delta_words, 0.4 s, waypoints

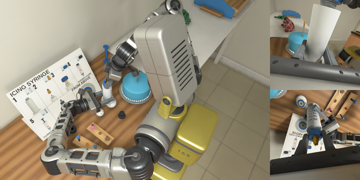R -80 778 636, -37 93 1, 0 1 -100, 38. L -75 889 642, 86 5 51, 51 0 -86, 45. Base. Camera 1915, 5 79 61, 100 -6 0

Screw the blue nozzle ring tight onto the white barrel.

R right 0 tipaway 0 open 18 L right 0 tipaway 0 close 10 B500500500
